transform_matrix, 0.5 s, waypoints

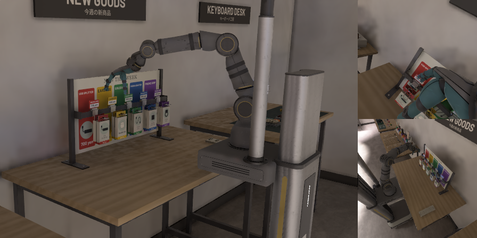R 527 276 339, 3 25 -97, 99 12 6, 81, tips 13 -10 103, 18 89 104, 3 90 105. Base. Camera -687 1516 622, 57 -79 -22, -81 -59 3
matrix: -0.131 0.991 0.031 0.527 0.961 0.119 0.249 0.276 0.243 0.063 -0.968 0.339; gripper: 0.081; thumb: 0.013 -0.010 0.103; index: 0.018 0.089 0.104; middle: 0.003 0.090 0.105
base: 0.000 0.000 0.000

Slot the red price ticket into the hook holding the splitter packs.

done
